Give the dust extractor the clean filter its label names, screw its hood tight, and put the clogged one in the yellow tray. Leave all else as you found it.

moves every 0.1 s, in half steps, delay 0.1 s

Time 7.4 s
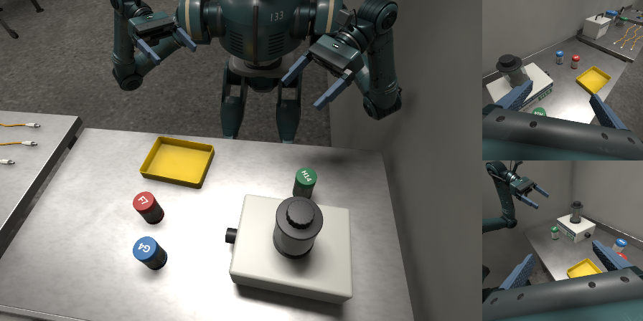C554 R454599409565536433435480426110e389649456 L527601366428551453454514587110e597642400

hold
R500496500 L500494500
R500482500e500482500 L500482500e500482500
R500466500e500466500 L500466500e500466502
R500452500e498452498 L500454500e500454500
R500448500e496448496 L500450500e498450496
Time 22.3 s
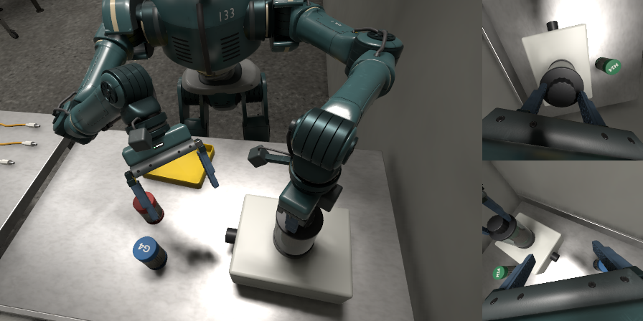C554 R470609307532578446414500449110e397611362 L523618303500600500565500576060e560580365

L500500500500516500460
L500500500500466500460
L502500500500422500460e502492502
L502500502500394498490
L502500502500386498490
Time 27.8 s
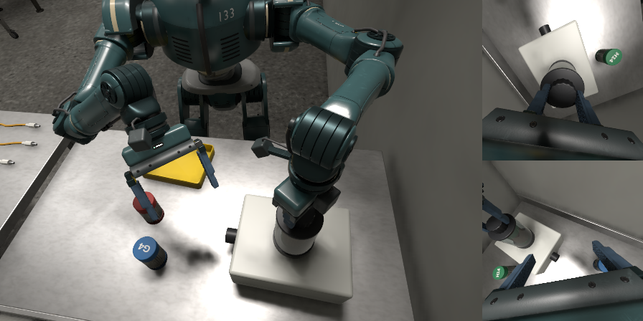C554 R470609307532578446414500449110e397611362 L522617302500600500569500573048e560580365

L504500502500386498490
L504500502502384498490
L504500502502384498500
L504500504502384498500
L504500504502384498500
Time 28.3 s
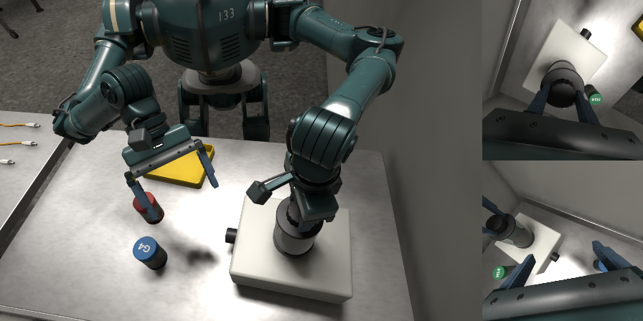C554 R470609307532578446414500449110e397611362 L522617302499600499473501596048e560579366

L504500504502384498500
L504500506502384498500
L504500506502386498500
L502500506504386498500
L502500506504384498500
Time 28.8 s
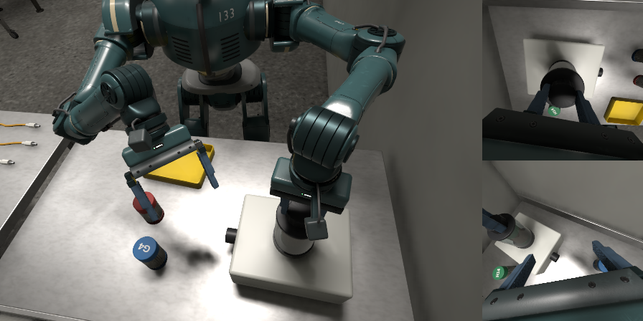C554 R470609307532578446414500449110e397611362 L523617302499600499403500523048e560578366

L502500506504384498500
L500500506504384498500
L500500506504384498500
L500500506504386498500
L500500506504384498500
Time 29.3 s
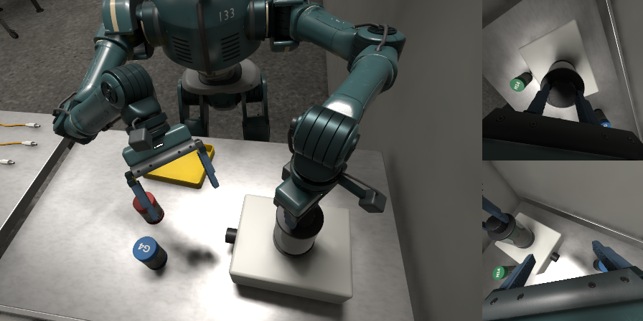C554 R470609307532578446414500449110e397611362 L523617302500600498433499426048e560578366

L498500506504384500500
L498500506504386500500
L498500504504388500500e496492500
L498500504504398500500
L498500504504416500500
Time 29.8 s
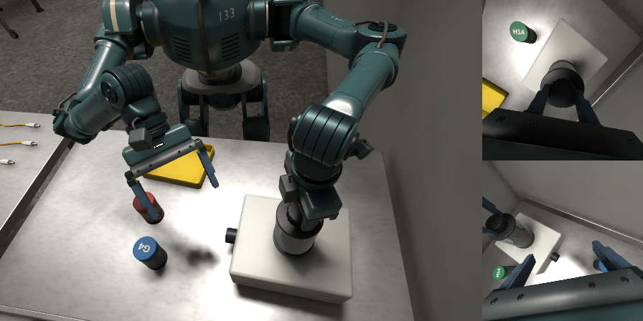C554 R470608307532578446414500449110e397611362 L523617302500600498531499405048e560577366

L498500502504452500500
hold
hold
L498500502502516502513
L498500502502538502500
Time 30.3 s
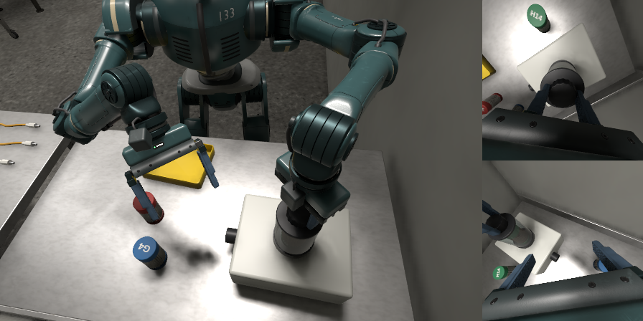C554 R470609307532578446414500449110e397611362 L523617302501600499557499418048e560576366

L500500500502570502500
L500500500502598500500
L500502500502610500500
L500500500500612502500
L502500500500614502500
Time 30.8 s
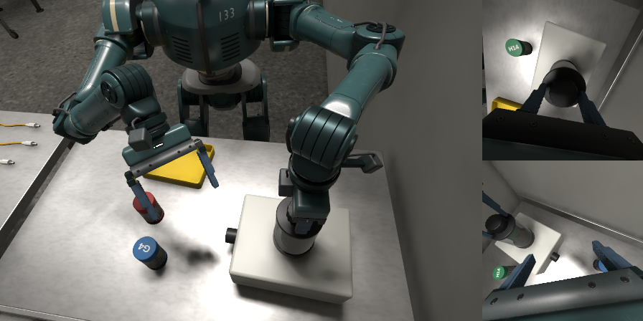C554 R470609307532578446414500449110e397611362 L523617303500600500481500402061e559577366

L502500500500614502500
L500500500500614502500
L500500500500614500500
L500500500500614500500
L500500500500612502500
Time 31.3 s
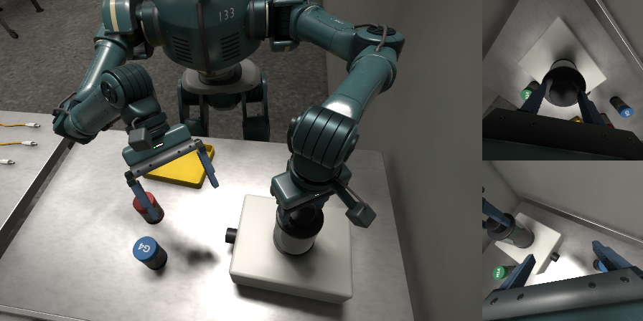C554 R470609307532578446414500449110e397611362 L523617303500600500405500470061e560578366

L500500500500614502500
L500500500500614502500
L500500500500614502500
L500500500500614502500
L500500500500612502500
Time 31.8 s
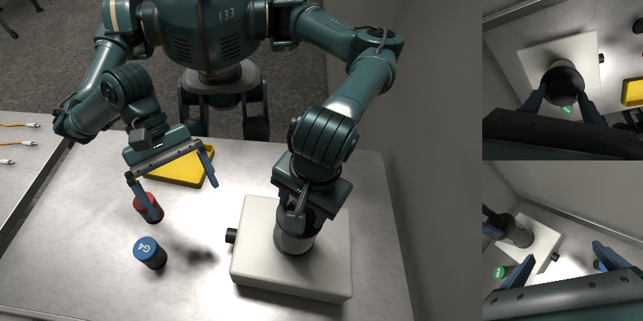C554 R470609307532578446414500449110e397611362 L523617303500600500427500569061e560579365

L500500500500612502500
L500500500500614502500
L500500500500614500500
L500500500500614500500
L500500500500612502500
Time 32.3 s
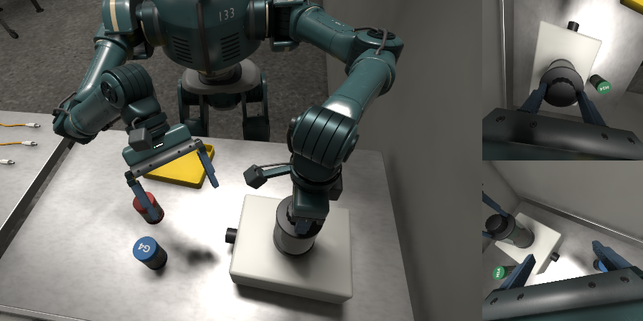C554 R470609307532578446414500449110e397611362 L523617303500600500525500597061e559579365

L500500500500598502500
L500500500500578502460
L500500500500532500460
L500500500500480500460e500494500
L502500500500432498490
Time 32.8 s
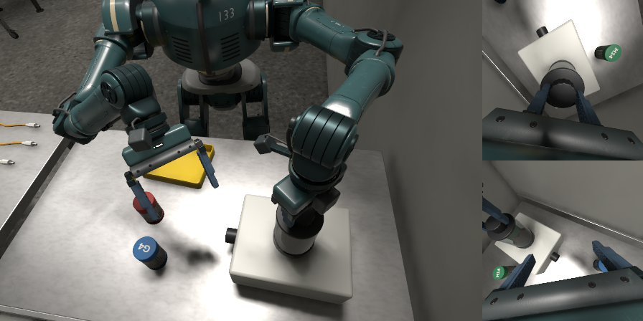C554 R470609307532578446414500449110e397611363 L523617302500600500576500565048e559580365

L502500500500400498490
L504500502502386498490
L504500502502384498500
L504500502502384498500
L504500504502384498500
